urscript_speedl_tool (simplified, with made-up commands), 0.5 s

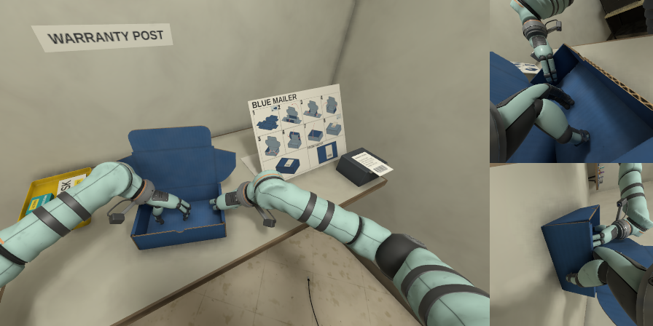R -44 491 393, -11 81 57, -99 -1 -17, 4, tips 9 45 102, 18 61 105, 3 62 104. L -193 506 349, 0 100 0, -96 0 -27, 52, tips 12 -6 104, 17 -71 105, 3 -72 105. Base. Head -10 30. Camera 520, 2 64 77, 100 -3 0

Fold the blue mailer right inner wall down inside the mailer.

right: speedl(in_tool([0.006, -0.003, 0.010, 0.00, 0.00, -0.01]), a=5)
right: rq_move(255)
right: set_thumb([0.000, -0.004, 0.003])
right: set_index([0.000, 0.004, 0.002])
right: set_middle([0.000, 0.002, 0.002])
left: speedl(in_tool([0.000, 0.000, 0.000, 0.00, 0.00, 0.00]), a=5)
left: rq_move(91)
left: set_thumb([0.000, 0.000, 0.000])
left: set_index([0.000, 0.000, 0.000])
left: set_middle([0.000, 0.000, 0.000])
set_base([0.000, 0.000, 0.000])
set_head([0.00, 0.00])
